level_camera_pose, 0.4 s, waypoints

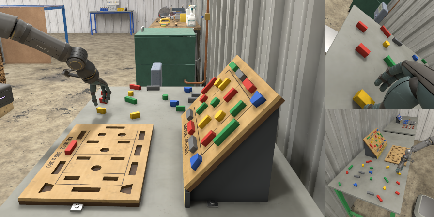R -249 384 1140, 0 100 0, 53 0 85, 35, tips 12 15 105, 18 63 105, 3 63 105. Base. Camera 433, 0 34 94, 100 1 0
R438596535500600500553500585035t500500500i500500500m500500500 B500500500

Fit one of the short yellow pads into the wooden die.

R437602535500600500553500585019t500509500i500491500m500493500
